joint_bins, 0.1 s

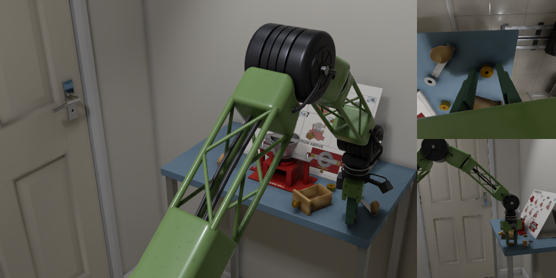R joints 16 46 89 0 45 -106, 917 -240 10, 0 0 -100, -100 0 0, 38. Torso joints 580. Base. Camera -266 -352 832, 82 36 -45, 39 -92 -3

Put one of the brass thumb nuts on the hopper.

128 129 128 128 127 128 94 128 128 128 128
